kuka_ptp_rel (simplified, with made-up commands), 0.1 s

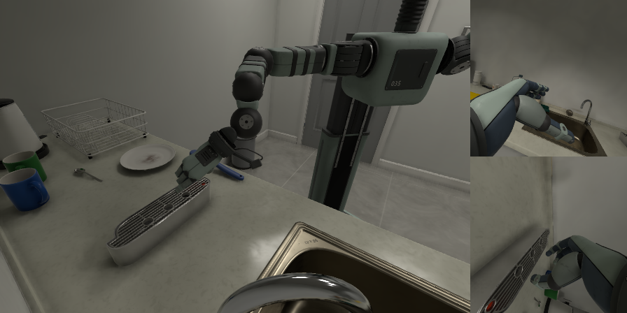R joints 90 87 84 76 59 47 -81, 368 -727 115, -38 -48 -79, 74 -67 4, 29, tips 13 10 104, 13 68 105, 5 36 62, -8 34 55. L joints 142 37 7 130 -56 12 -19, 458 51 338, 3 -97 -25, -93 6 -35, 81, tips 13 10 103, 18 -89 104, 3 -89 105, -11 -90 102. Torso joints 759. Camera 807 -674 436, -86 12 -50, 14 99 0

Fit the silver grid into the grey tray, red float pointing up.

R: PTP_REL {A1 1.38, A2 -0.01, A3 1.07, A4 1.69, A5 4.57, A6 0.79, A7 2.62}
R: GRIP(29.2)
